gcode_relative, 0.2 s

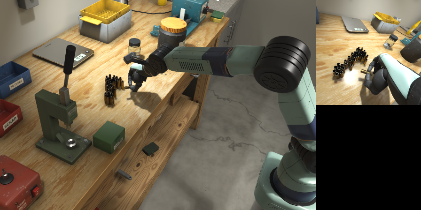R 20 -655 37, 19 -20 -96, -72 -69 0, 0, tips 18 35 106, 19 55 108, 6 44 66, -10 42 59, -22 41 54. Camera 822 -208 732, -71 -29 -64, -45 89 9

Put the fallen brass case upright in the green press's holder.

G91 G1 X10.6 Y2.4 Z3.8 A-1.3 B3.7 C2.5 S0.0
